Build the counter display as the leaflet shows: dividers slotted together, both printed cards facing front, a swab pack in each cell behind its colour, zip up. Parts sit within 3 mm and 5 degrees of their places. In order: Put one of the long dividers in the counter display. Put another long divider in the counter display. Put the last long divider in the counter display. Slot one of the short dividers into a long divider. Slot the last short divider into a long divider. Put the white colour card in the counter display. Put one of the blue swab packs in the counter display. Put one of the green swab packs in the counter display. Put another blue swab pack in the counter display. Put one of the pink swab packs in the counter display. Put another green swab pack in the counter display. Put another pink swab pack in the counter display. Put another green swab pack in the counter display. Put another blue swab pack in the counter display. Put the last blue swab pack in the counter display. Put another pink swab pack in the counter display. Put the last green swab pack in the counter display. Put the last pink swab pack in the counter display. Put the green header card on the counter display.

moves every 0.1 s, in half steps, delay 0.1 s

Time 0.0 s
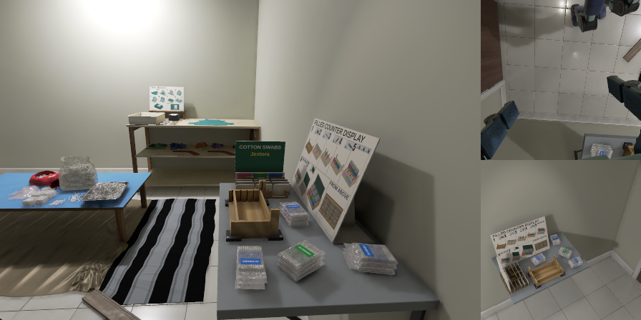C517 R400518293499600500458499591138e327419332

hold
B503499500
B510498499
B519496497
B529494495
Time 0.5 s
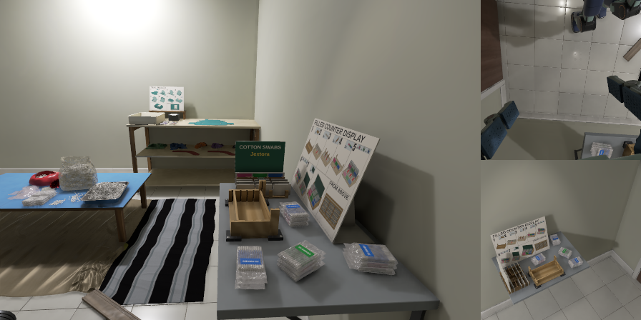C517 R402518293500600500459499591138e329419332

B538492495
B546490494
B552489493
B558488492
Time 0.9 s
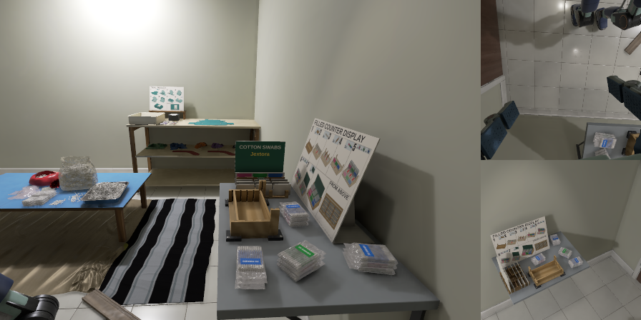C517 R422518295500600500461499592138e350419336

B561487491
B564487491
B565486491
B565486491
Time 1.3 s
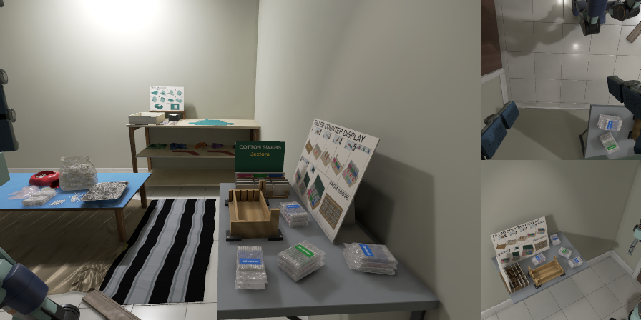C517 R449518298499600500463499593138e379419341

B563486491
B561487491
B556488492
B550490493
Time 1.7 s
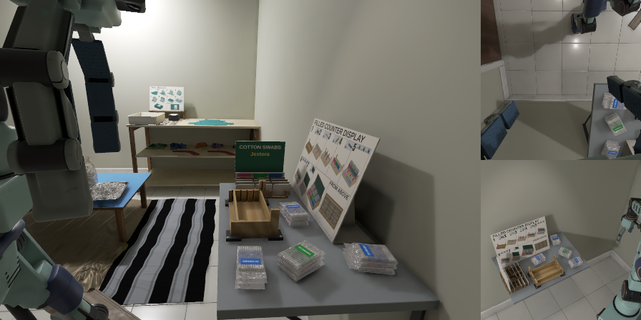C517 R472518299499600500465499594138e399419344

B543491494
B536492495
B526494496
B517497497
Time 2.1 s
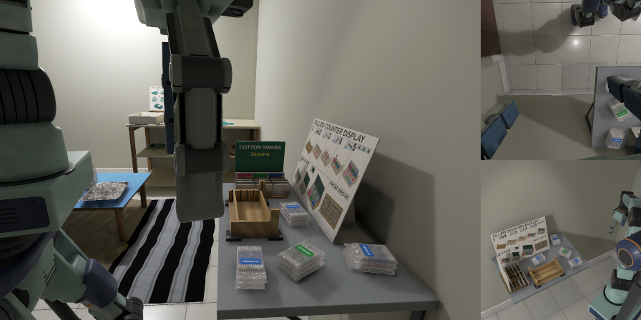C517 R490518300499600500467499594138e419419346

B508499499
hold
hold
hold
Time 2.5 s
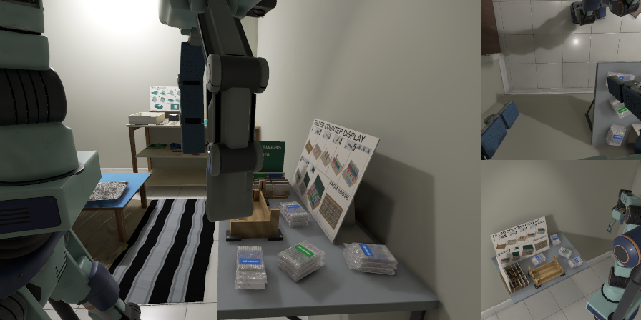C517 R492518300499600500467499594138e424419346

hold
R503506531500504500460
R505512566500510500460
R506516594500512500460
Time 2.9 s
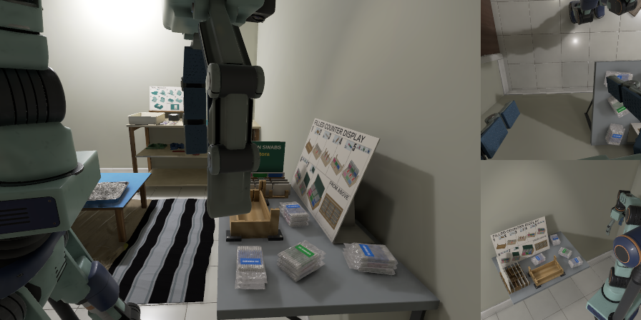C517 R493519305499600501470499595133e423419347

R508520609500510500460
R507522614500508500460
R509522613500508500460
R508524616502508499460
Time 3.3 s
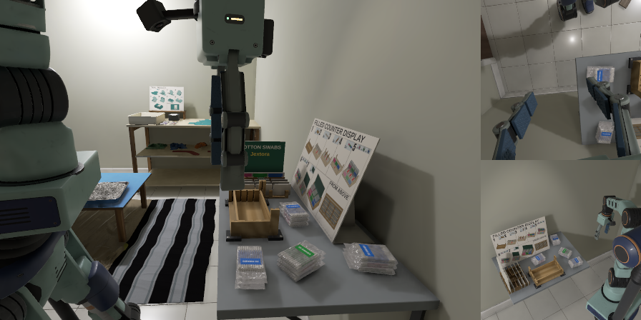C517 R496524332499600499478501598071e420417355

R510524615502508499460
R510524615503506501460
R507524614503506501470
R509524613502506499500
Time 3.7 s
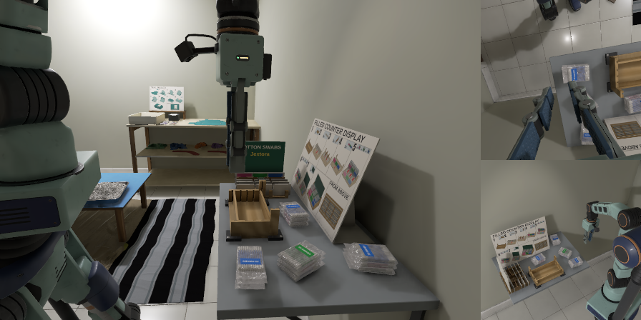C517 R498530357499600499483500599014e422417359

R508524616502506499500
R508526616503506501500
R510526615502506499500
R510526615502506499500
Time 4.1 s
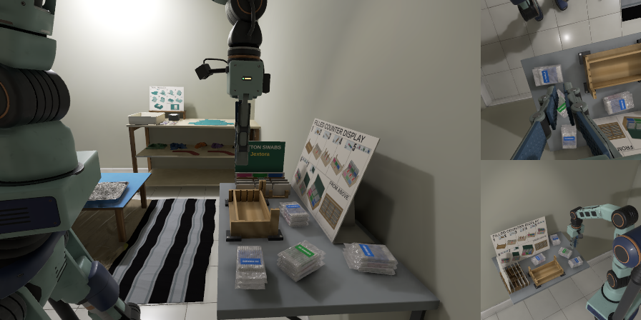C517 R501535383500600499488501599013e429419363

R508526616
R509524613502504499500
R509524613502506499500
R509526613e552528536
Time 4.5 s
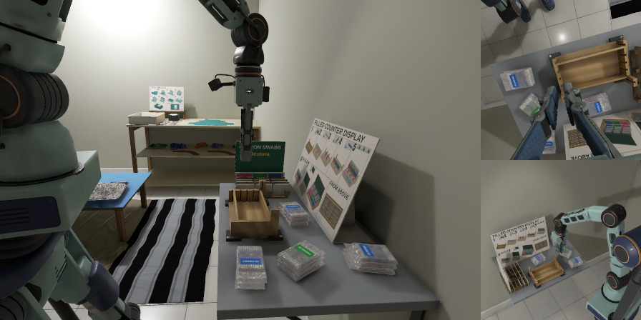C517 R503540405500600499491501600013e437422368

R509528613502504499500
R510528612
R510526615502502499500
R508528612502502499500
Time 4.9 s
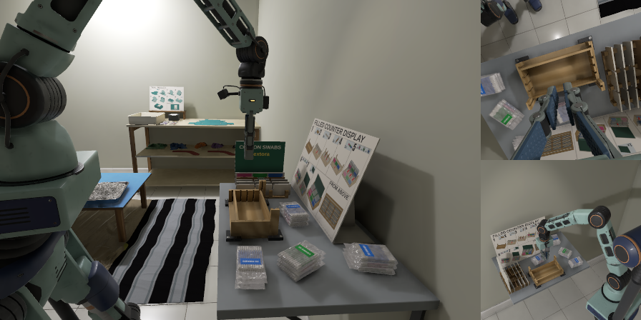C517 R506547433499600499494501600013e452432382

R509528613
R509530611
R509530606
R506526584
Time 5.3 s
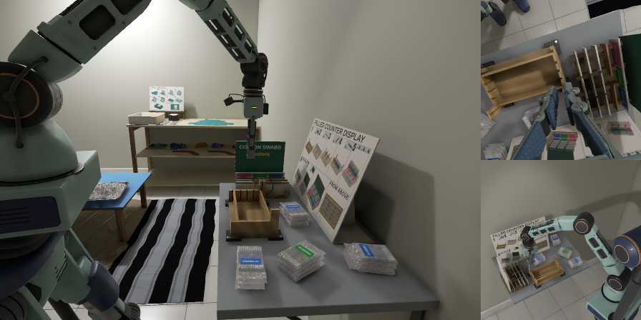C517 R509554458499600499495501600013e459445398

R505520559
R505512530504500500500
hold
R502498499502500499500
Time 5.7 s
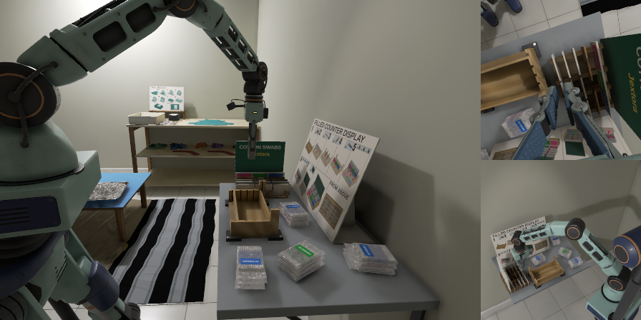C517 R510557466499600500495500600013e461450403

hold
R500504500
R503524498
R503544498500498500500
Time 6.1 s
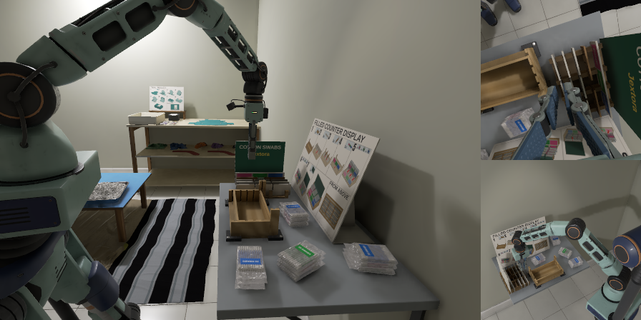C517 R510558466500600500495500600013e461450403

R503556498
R505558497500498500500
R504560495500496500500
R503562498
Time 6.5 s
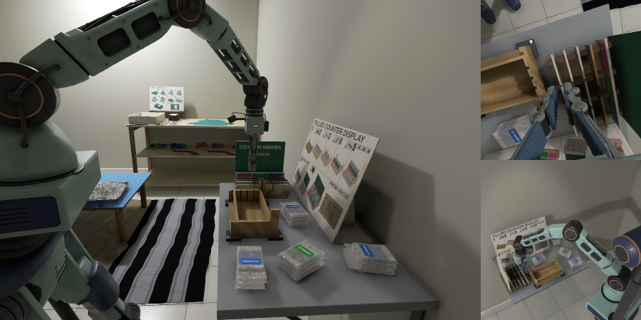C517 R511572465499600500492500600013e465457406

R503560498
R503556498500498500500
R502544499
R500530500
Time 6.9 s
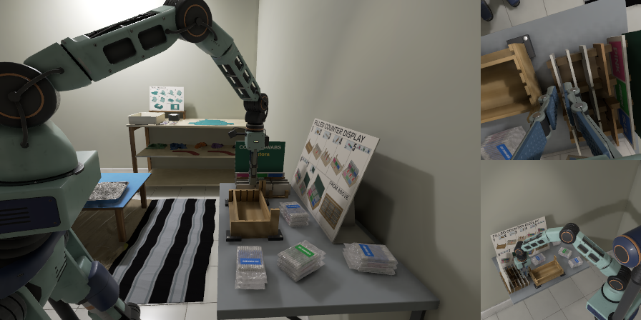C517 R512584465499600499491501600013e468463408

R500518500
R500508500502500499487
hold
R500500500500500500500
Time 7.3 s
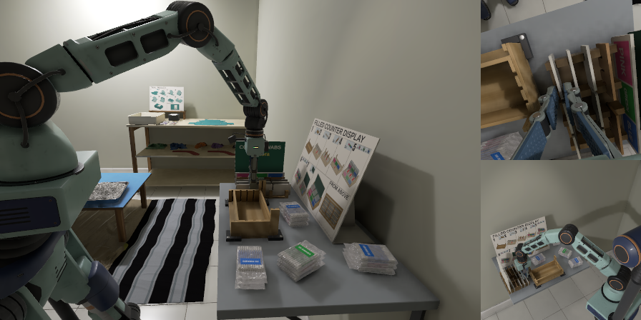C517 R512586465500600500491500600010e468464408

hold
hold
hold
R500496500
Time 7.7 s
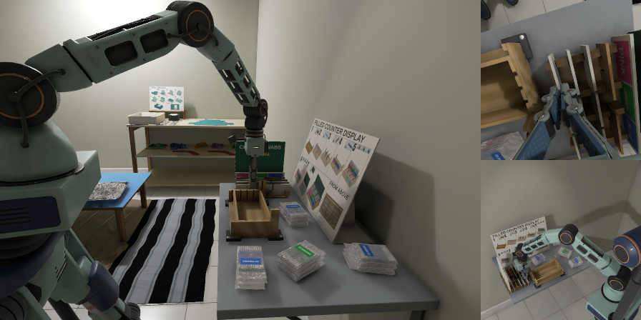C517 R512586465500600500491500600003e468464408

R500474500e500488488
R500446500500504500500
R498418494500522500500
R498406489500546500500
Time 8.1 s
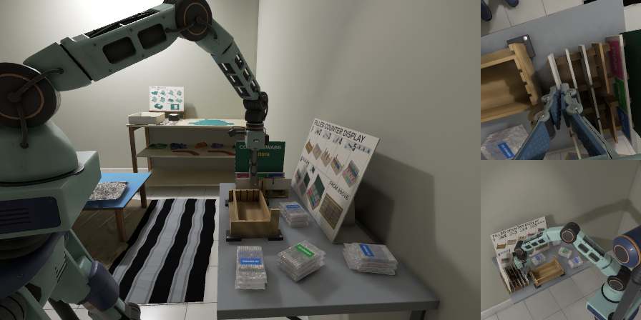C517 R512578464500600500494500600003e467461407

R499412479498564501500
R499428469498574501500
R501450464501578502500
R500468460501576502500
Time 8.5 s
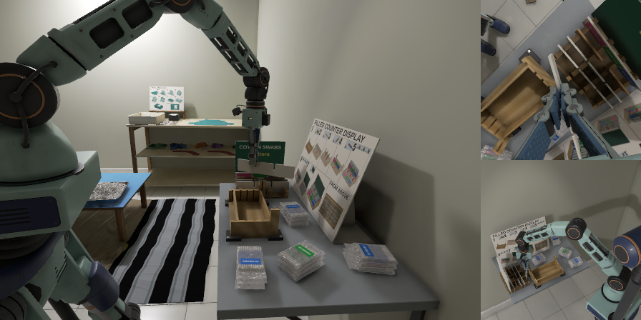C517 R511559458500600500550500586003e458447402

R502482456498578501500
R506494453498578501500
R506508451498578501500
R509520447500576500500e496490491
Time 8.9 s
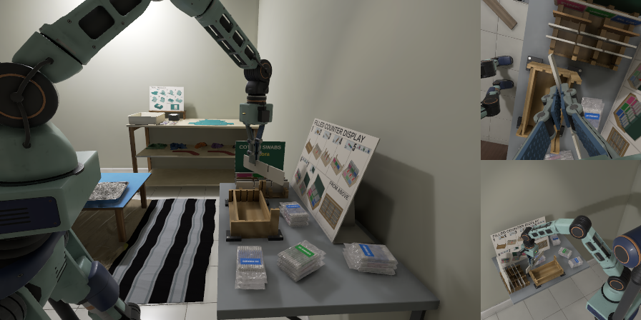C517 R512557449500600500587500549003e454442401

R510542446500560500500
R513560446500542500500
R509562463497524499500
R503552482
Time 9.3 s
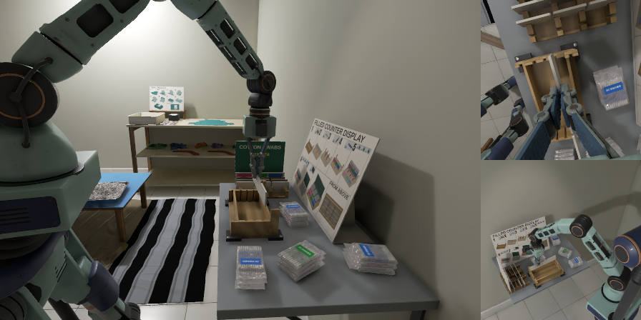C517 R514569437499600500600501509003e457444400

R500530493
hold
hold
hold
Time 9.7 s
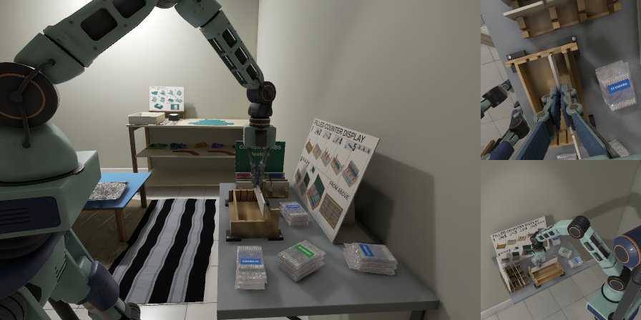C517 R514573436500600499600500509003e458445401

R498508501
R497518502
R497520502
R498522501
